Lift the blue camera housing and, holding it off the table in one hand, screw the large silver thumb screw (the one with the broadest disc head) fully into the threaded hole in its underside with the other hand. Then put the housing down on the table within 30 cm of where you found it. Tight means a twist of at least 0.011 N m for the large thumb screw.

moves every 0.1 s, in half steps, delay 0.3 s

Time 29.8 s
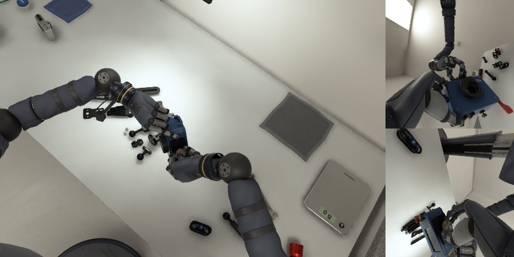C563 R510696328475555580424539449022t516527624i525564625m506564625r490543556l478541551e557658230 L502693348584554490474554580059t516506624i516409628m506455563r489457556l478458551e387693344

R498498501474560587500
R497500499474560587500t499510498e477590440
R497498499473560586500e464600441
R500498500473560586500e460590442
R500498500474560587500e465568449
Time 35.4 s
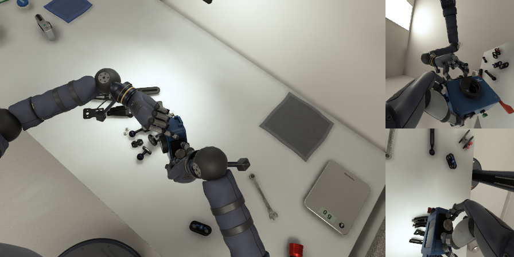C563 R510695329474555580493581442038t515520624i523573626m506573625r490540566l479539559e552670237 L502693348584554490475554580058t517506625i516409628m506455563r489457556l478458551e387693344

R499498498520456436500t500501500i500498500m500499500e511374502 Le500500500
R501500497515470456500t500505500i500494500m500495500e504412499
R500500496505486479500i500494500
Rt500505500i500493500m500495500
Rt500504500i500493500m500495500
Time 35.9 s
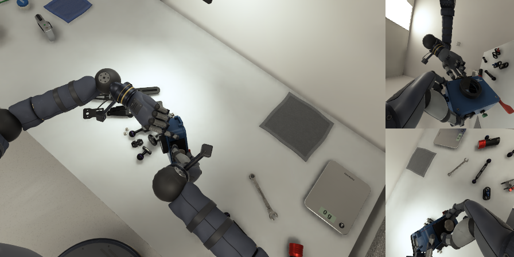C563 R510695329474554580571566478038t515520624i523573626m506573625r490540566l479539559e555649237 L502694347584554490474554580058t517506625i516409628m506455563r489457556l478458551e387693344

Rt500504500i500493500m500495500
Rt500504500i500493500m500499500
Rt500501499i500498499m500498499
R500500500t500506498i500497498m500496498r500500499l500500499
R500500500494516524500t500505499r500500497l501500497
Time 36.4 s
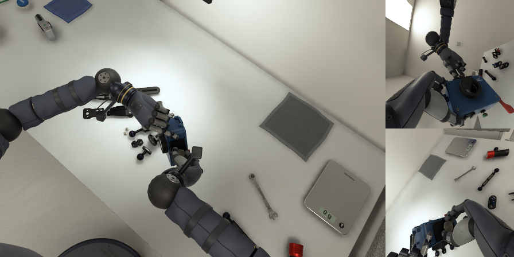C563 R511695328474555579578560484024t515526625i524563626m506567626r490540566l479539559e555644238 L502693347584554490475554580058t517506625i516409628m506455563r489457556l478458551e387693344

R500500500482540559500i500498499m500497499
R499500498476556580500r500500497
R497500499471560586500r500501498l500501498
R497500499472560588500t501505499m500496499r500501498
R498498501472558588500i499497500r500501498l500501498
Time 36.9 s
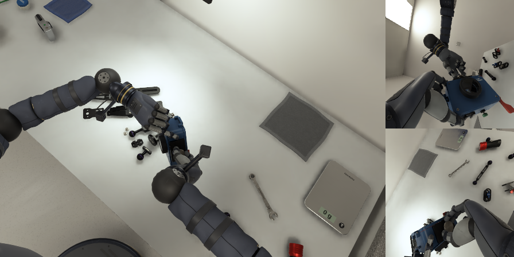C563 R511696329474555580562572470022t515527624i524561625m506566625r490540564l479539557e555646237 L502693347584554490475554580058t517506625i516409628m506455563r489457556l478458551e387693344

R498498501474558587500r500501498e505544479
R497498499474560587500i499496499
R497498499472560588500r499501498l500500499
R498498501472558588500e502556467
R496498501474560587500
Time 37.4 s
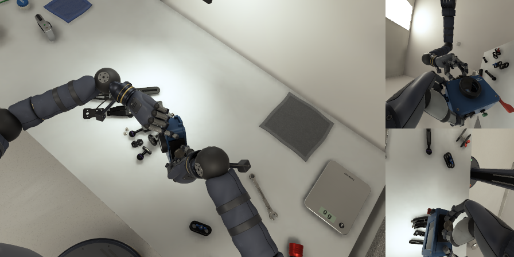C563 R510696328475555579470574439022t516528624i524563626m506567626r490541561l479540555e556656234 L502693348584554490475554580058t517506625i515409628m506455563r489457556l478458551e387693344

R496498501474560587500
R496496500474560587500t497505499e495558448
R498496501473560586500
R497498499473560586500
R496500500474560587500
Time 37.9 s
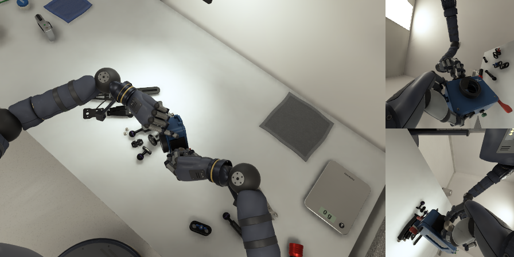C563 R510696329474555579406505466022t518527624i524562626m506566625r490542559l478541554e556671224 L502693348584554490475555580058t517506625i515409628m506455563r489457556l478458551e387693344

R496500501474560587500e469574443
R498500501473560586500e464572447
R500500500473560586500
R500496500476560587500
R499496503474562587500e508486493
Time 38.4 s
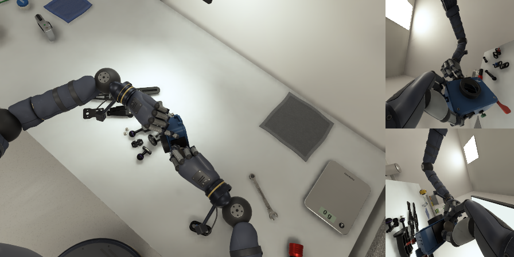C563 R510696329474556579432432526022t516526625i524561625m506565625r490542559l478541554e552687208 L502693348584554490474555580058t516506625i515409628m506455563r489457556l478458551e387693344

R501498502473562586500
R503500501478552571500
R500502500484534547500
R500500500489522532500
R502500499489520528500
